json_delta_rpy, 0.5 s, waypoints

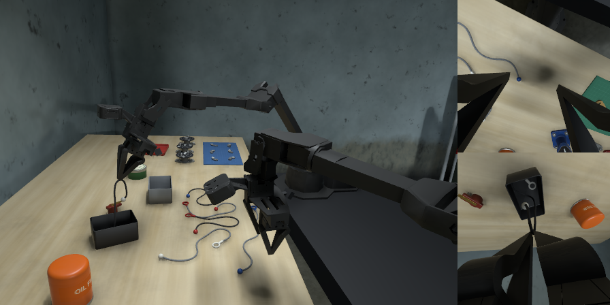R 643 -197 162, 48 22 -85, -36 93 4, 3. L 348 8 102, -5 -3 -100, -7 100 -3, 66. Camera 523 542 466, -17 -93 -32, -99 17 4

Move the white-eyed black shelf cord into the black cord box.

{"right": {"position": {"x": 5.0, "y": 2.7, "z": -104.9}, "rotation": {"roll": -4.7, "pitch": 10.0, "yaw": -0.1}, "grip": 0.02}, "left": {"position": {"x": 0.1, "y": -0.2, "z": -0.1}, "rotation": {"roll": 0.0, "pitch": -0.1, "yaw": 0.0}}}
